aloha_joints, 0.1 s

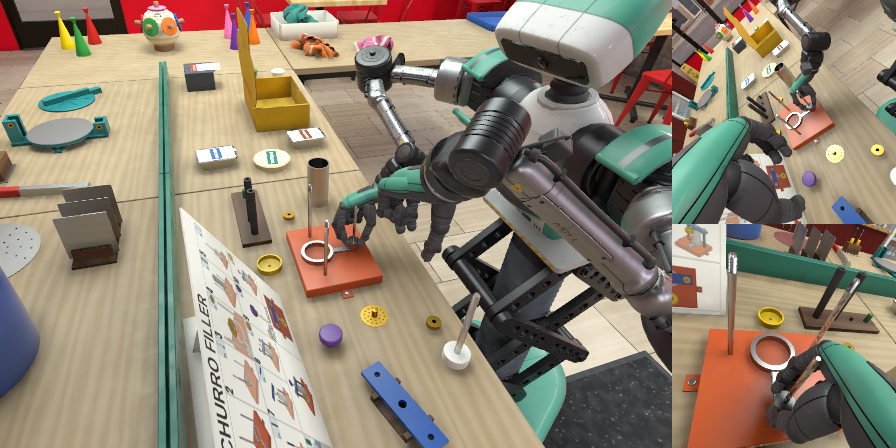R joints 100 50 -108 138 35 -83 131, 448 -88 53, 15 29 -94, 88 -47 0, 16, tips 17 31 124, 23 58 125, 6 66 126, -10 40 61, -21 40 55. L joints 98 57 -54 93 119 -99 -42, 484 217 317, 0 0 -100, -3 100 0, 45, tips 15 -17 124, 23 -77 125, 6 -77 125, -10 -40 66, -21 -39 59. Torso joints 204. Base. Camera 736 606 690, -26 -74 -62, -95 30 4
[1.716, 0.999, -0.934, 1.622, 2.082, -1.727, -0.732, 0.46, 0.015, -0.017, 0.124, 0.023, -0.077, 0.125, 0.006, -0.077, 0.125, -0.010, -0.040, 0.066, -0.021, -0.039, 0.059, 1.753, 0.875, -1.888, 2.409, 0.603, -1.455, 2.291, 0.17, 0.017, 0.031, 0.124, 0.023, 0.058, 0.125, 0.006, 0.066, 0.126, -0.010, 0.040, 0.061, -0.021, 0.040, 0.055, 0.204, 0.000, 0.000, 0.000]

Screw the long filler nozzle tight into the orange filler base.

[1.716, 0.999, -0.934, 1.626, 2.082, -1.725, -0.729, 0.47, 0.015, -0.016, 0.124, 0.023, -0.077, 0.125, 0.006, -0.077, 0.125, -0.010, -0.040, 0.067, -0.021, -0.039, 0.059, 1.722, 0.793, -1.848, 2.380, 0.653, -1.614, 2.445, 0.00, 0.019, 0.055, 0.115, 0.021, 0.046, 0.120, 0.006, 0.054, 0.121, -0.010, 0.041, 0.058, -0.021, 0.040, 0.054, 0.204, 0.000, 0.000, 0.000]
